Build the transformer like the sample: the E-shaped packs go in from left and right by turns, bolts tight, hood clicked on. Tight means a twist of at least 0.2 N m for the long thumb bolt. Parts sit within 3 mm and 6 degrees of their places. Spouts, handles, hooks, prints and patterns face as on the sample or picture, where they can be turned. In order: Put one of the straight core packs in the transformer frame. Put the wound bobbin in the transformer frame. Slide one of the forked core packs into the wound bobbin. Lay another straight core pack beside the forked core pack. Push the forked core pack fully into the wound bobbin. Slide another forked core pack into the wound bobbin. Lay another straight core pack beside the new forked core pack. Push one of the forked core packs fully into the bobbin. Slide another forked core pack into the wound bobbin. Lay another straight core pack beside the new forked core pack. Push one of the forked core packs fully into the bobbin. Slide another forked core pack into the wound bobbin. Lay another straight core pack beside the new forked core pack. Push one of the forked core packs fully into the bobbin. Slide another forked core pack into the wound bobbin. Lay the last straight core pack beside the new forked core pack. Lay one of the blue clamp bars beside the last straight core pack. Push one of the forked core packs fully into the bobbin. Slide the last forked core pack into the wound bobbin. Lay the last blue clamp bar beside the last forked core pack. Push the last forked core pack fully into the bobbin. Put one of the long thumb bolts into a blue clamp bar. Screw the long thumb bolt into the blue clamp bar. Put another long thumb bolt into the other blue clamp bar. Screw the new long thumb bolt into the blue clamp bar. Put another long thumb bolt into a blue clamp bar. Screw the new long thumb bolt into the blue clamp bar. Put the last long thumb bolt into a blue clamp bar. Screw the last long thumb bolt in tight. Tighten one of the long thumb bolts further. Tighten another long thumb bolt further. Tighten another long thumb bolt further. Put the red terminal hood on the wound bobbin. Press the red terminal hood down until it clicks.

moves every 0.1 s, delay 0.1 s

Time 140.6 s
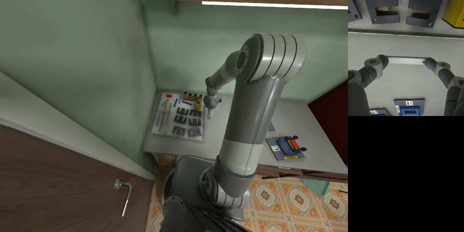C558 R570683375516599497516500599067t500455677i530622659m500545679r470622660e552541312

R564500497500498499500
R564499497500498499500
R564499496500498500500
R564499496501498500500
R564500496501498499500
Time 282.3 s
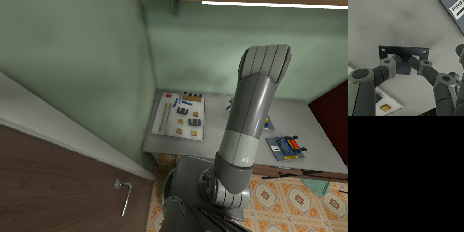C558 R619679378499600500561501420009t500482676i530595676m500513678r470597676e561552323

R564499491500516500500
R565500491500516500500
R565500491500517499500
R561499491500517499500
R558499491501516499500
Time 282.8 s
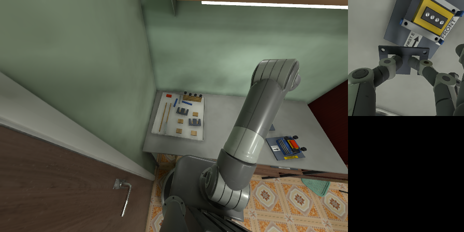C558 R655679373499600499532500405008t500482676i530595676m500513678r470597676e580565327

R553500492501513499500
R547500493501512499500
R539499495501510499500
R533499496500509499500
R526501496500507500500
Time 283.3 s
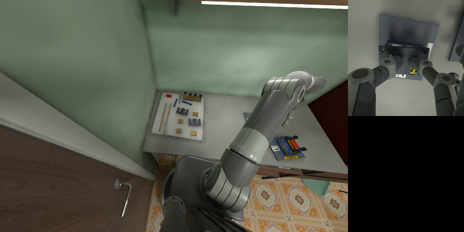C558 R683679368500600500507500400008t500482676i530595676m500513678r470597676e599581326

R519505497501505500500
R513508498501503499500
R508511499500502499500
R504511500
R501507500
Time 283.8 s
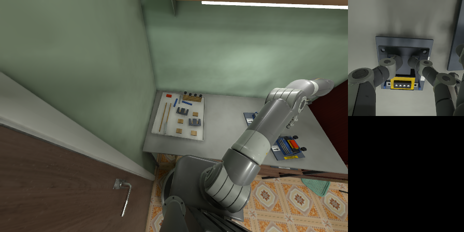C558 R693683367500600500497500400008t500482676i530595676m500513678r470597676e608591323

R499503500
hold
hold
hold
R501507499500498500500
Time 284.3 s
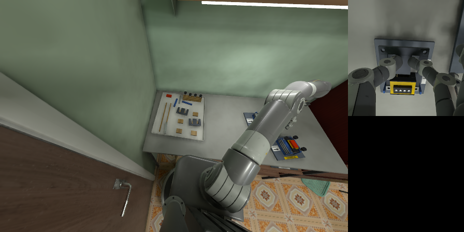C558 R693685367500600500497500400008t500482676i530595676m500513678r470597676e608592323

R502514499500496500500
R500515499500496500500
R496510500501497500500
R494505500
R494501500
